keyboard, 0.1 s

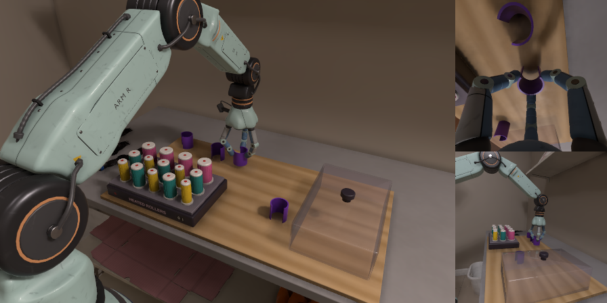R 42 511 862, 0 100 0, 97 0 24, 38, tips 0 -28 146, 23 13 146, -23 14 146. Base. Camera 578, 0 51 86, 100 0 0

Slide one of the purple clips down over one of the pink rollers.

> a15 r15 s3 q7 x15
